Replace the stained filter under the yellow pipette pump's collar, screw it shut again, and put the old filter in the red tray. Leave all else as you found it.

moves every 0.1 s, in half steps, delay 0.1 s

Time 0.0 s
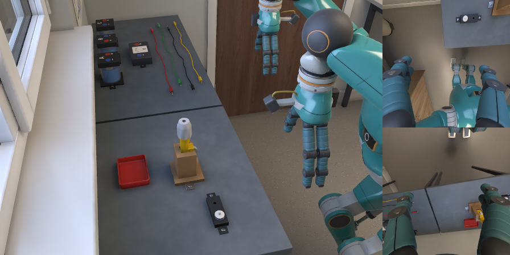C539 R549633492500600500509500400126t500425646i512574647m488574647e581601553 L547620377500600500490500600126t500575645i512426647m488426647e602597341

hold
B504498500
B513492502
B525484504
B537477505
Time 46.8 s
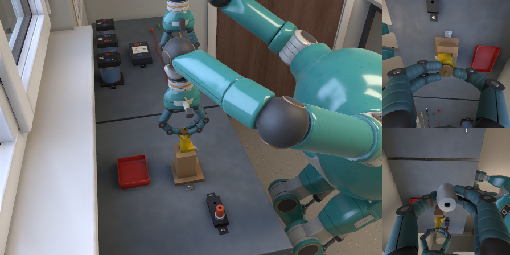C539 R487634499500600500596500528028t500477645i512522646m488522647e519607558 L490658437503600501402503478018t500519629i512484630m488484630e537606380

Li500504499m500504499
L502498500t500496499
L502496500
L500492500i500505498m500504498
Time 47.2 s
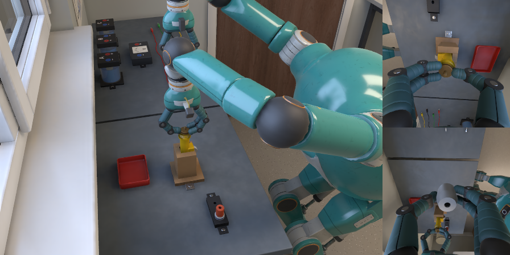C539 R487634499500600500596500528028t500477645i512522646m488522647e519607558 L491658437503600501402503478016t500517628i512484631m488484631e537606380

L500488500
L500488502
L500490502
hold
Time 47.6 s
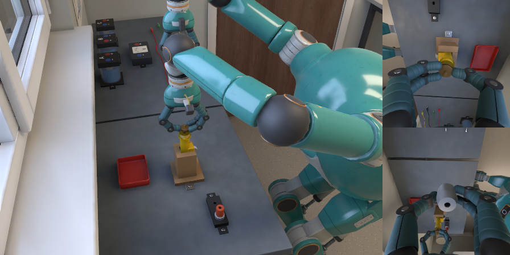C539 R487634499500600500596500528028t500477645i512522646m488522647e519607558 L491655438503600501402503478016t500517629i512484631m488484631e537605381

hold
hold
L502488496
L507476490
L518478471
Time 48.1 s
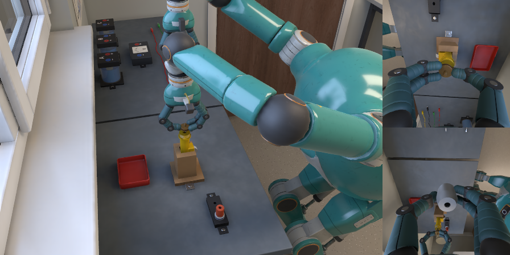C539 R487634499500600500596500528028t500477645i512522646m488522647e519607558 L491654437503600501402503478016t500517629i512484631m488484631e538604381

L531488448
L544498428e546500432
L551506417e556502425
L551528419
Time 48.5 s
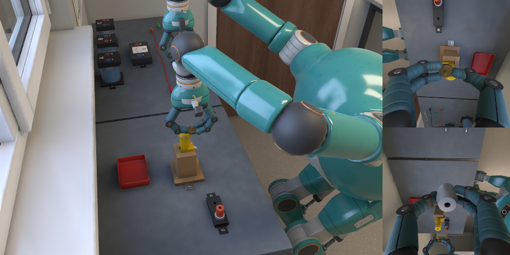C539 R487634499500600500596500528028t500477645i512522646m488522647e519607558 L496651430502600501402503478016t500517629i512484631m488484631e544604371

L546552426
L535576444
L524586461
L517584475
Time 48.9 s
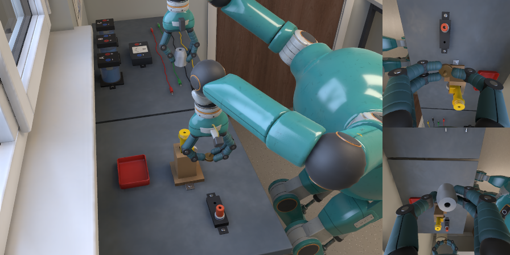C539 R487634499500600500596500528028t500477645i512522646m488522647e519607558 L507661412502600501402502478016t500517629i512484631m488484631e555609356

L513576481
L509564484
L507552490e502514492
L502538496e500506498
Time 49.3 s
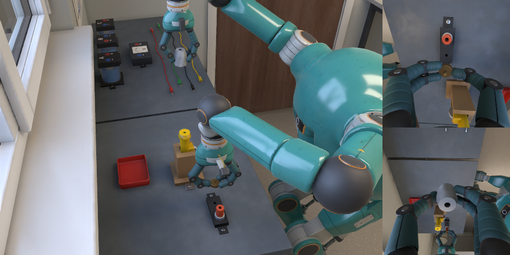C539 R487634499500600500596500528028t500477645i512522646m488522647e519607558 L509678407503600501402503478016t500517629i512484631m488484631e557616351

L502526500
L500512500
Lt500497500i500505497m500505497
L500500500
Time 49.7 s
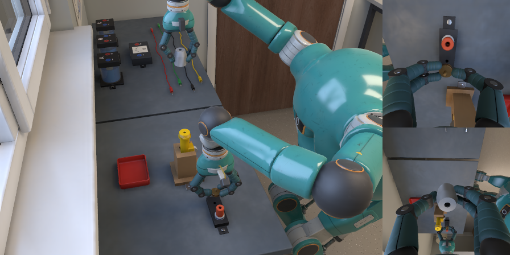C539 R487634499500600500596500528028t500477645i512522646m488522647e519607558 L510684407503600501402503478016t500517629i512484631m488484631e557617350

hold
L500500500500500498500
L500506500500500492500
L498512500503500484500
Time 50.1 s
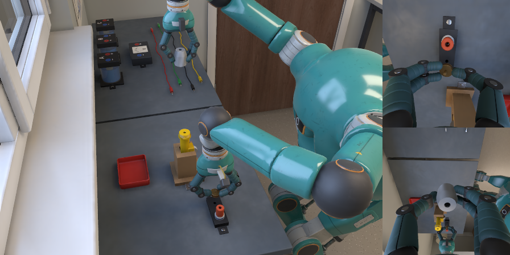C539 R487634499500600500596500528028t500477645i512522646m488522647e519607558 L510684407503600501402503478016t500518630i512485630m488485630e557617350

L498518498503500478500
L498520498503500476500
L498522498503500482500
L500522498
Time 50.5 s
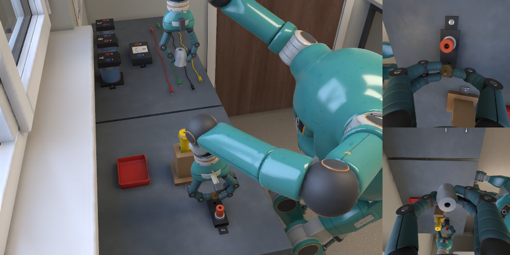C539 R487634499500600500596500528028t500477645i512522646m488522647e519607558 L510687406518598503404518478016t500518630i512485630m488485630e552619353

L500518500500500498500
L502514500
L500510500
L500508500
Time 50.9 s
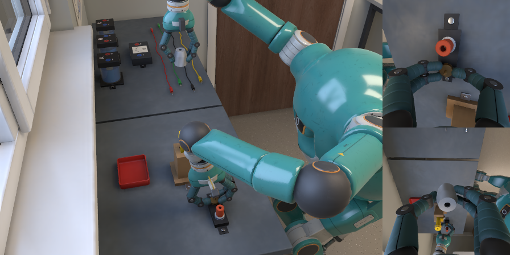C539 R487634499500600500596500528028t500477645i512522646m488522647e519607558 L510691406521598504405522479016t500518630i512485630m488485630e551621353

hold
hold
Lt500497499i500503498m500503498
Lt500499500i500501500m500501500
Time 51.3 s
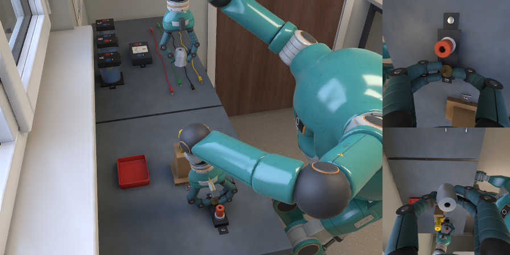C539 R487634499500600500596500528028t500477645i512522646m488522647e519607558 L510692406521598504405521479016t500518629i512485630m488484630e550621353

Lt500501500i500499500m500499500
Lt500503500i500498500m500498500
Lt500504501i500497500m500497500
Lt500506502i500495500m500496500
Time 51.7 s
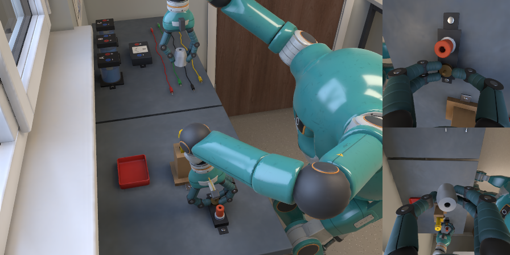C539 R487634499500600500596500528028t500477645i512522646m488522647e519607558 L510692406521598504405521479017t500518629i512484630m488483630e550621353

Lt500508502i500494500m500494500
Lt500508502i500495500
hold
Lt500505501i500498500
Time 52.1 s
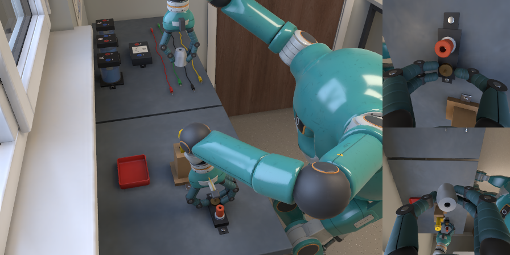C539 R487634499500600500596500528028t500477645i512522646m488522647e519607558 L510692406521598504405521479029t500524629i512478630m488478630e550621353

Lt500503501
Lt500498499
hold
hold
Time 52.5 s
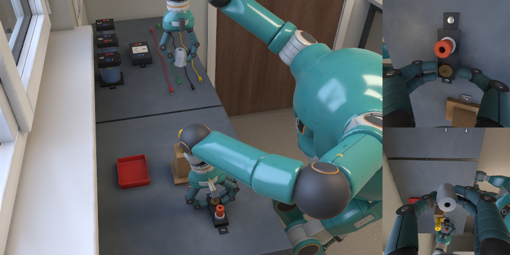C539 R487634499500600500596500528028t500477645i512522646m488522647e519607558 L510692406521598504405522479034t500528630i512477630m488477630e550621353

L500498500t500498500
L500492498t500499500
L500488496
L503486490
L503486482
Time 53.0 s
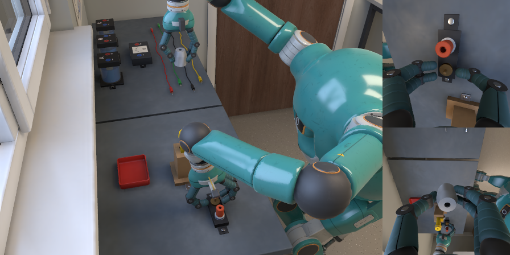C539 R487634499500600500596500528028t500477645i512522646m488522647e519607558 L510691406521598504405521479031t500525629i512476630m488477630e551621353

L505490474500504500500
L506494468500510502500
L508498468502522506500
L508502472501538510500e525498483
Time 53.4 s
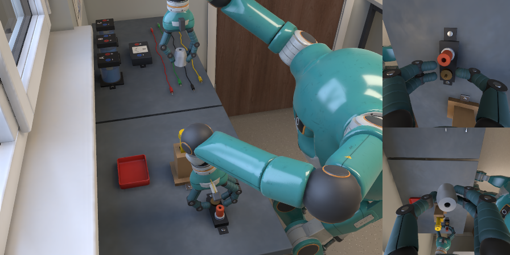C539 R487634499500600500596500528028t500477645i512522646m488522647e519607558 L511689402521598503404521481031t500525629i512476630m488477630e555621350

L505504480503556512500e523498485
L503504488503566516500e523500485
L502508494503568516500e523504483
L502510498503562516500e521506485
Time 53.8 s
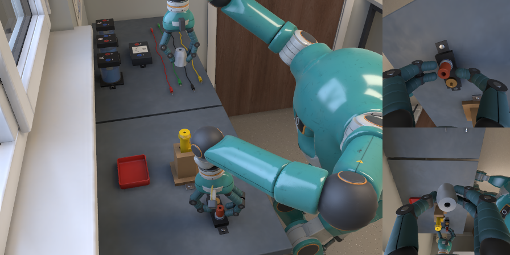C539 R487634499500600500596500528028t500477645i512522646m488522647e519607558 L512690396512599499403512519031t500525629i512476630m488477630e560621347

L502512500503546512500e515506491
L502510500502528506500
L500508500502514502500
L500508500
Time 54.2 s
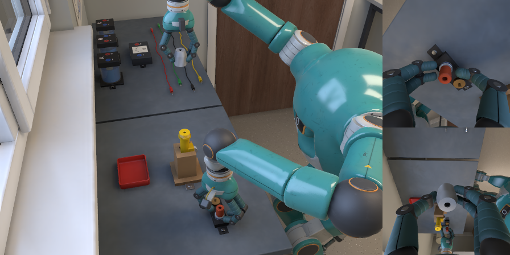C539 R487634499500600500596500528028t500477645i512522646m488522647e519607558 L512692396503600498414503550031t500525629i512476630m488477630e563622345

Rt500514495m500486495
hold
hold
Lt500495500i500505500m500505500
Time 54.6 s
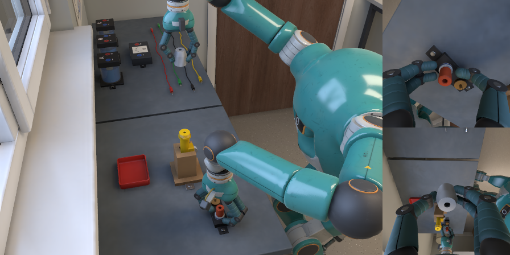C539 R487634499500600500596500528028t500476645i512522646m488522647e519607558 L512693396502600499416503554031t500525629i512476630m488477630e563623344

hold
Li500505500m500505500
Lt500497500i500505500m500505500
Li500505500m500505500
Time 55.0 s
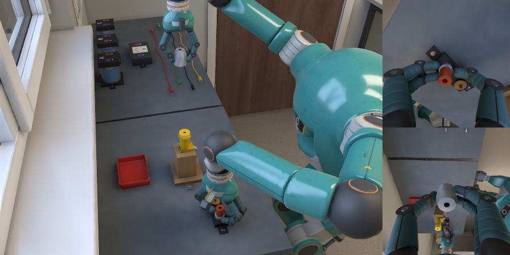C539 R487634499500600500596500528028t500476645i512522646m488522647e519607558 L512693396503600499416503554023t500520629i512481630m488481630e563623344

Lt500497500i500505500m500505500
Lt500501500i500500501m500505500
Lt500499499i500502499m500501499
Lt500493496i500506497m500505497
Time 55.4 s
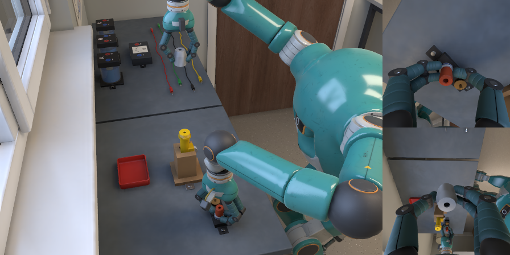C539 R487634499500600500596500528028t500476645i512522646m488522647e519607558 L512693396503600499416503554017t500519630i512484631m488485631e563623344

Lt500490494i500508495m500507495
Lt500491495i500508496m500507496
L500498500t500490495i500509496m500508496
L500496500
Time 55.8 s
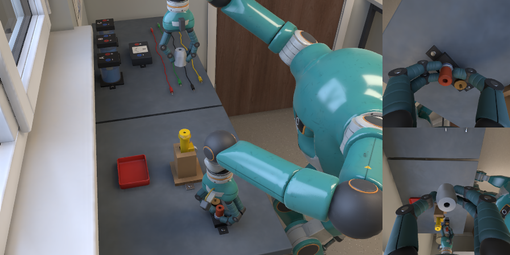C539 R487634499500600500596500528028t500476645i512522646m488522647e519607558 L512693396503600499416503554016t500519629i512485631m488485630e563623345

L500492500
L500490500
L500488500
L500490500
